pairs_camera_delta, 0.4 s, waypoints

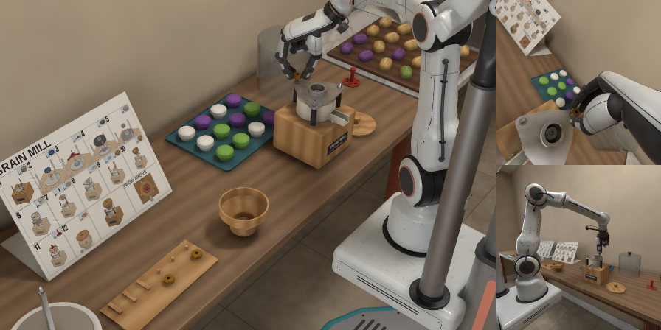R 143 -261 1978, -2 78 63, -96 -18 19, 16, tips 21 49 176, 33 86 178, 8 86 177, -14 60 80, -31 60 72. Base. Camera 1275, 1 -78 -63

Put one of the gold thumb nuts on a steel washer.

position x=+0 y=+6 z=+5 grip=-15 thumb thumb_x=+1 thumb_y=+16 thumb_z=-5 index index_x=-1 index_y=-10 index_z=-3 middle middle_x=+0 middle_y=-7 middle_z=-3 ring ring_x=+0 ring_y=+0 ring_z=+0 little little_x=+1 little_y=+0 little_z=+0 | base forward=+1 left=+0 turn_left=+0.0
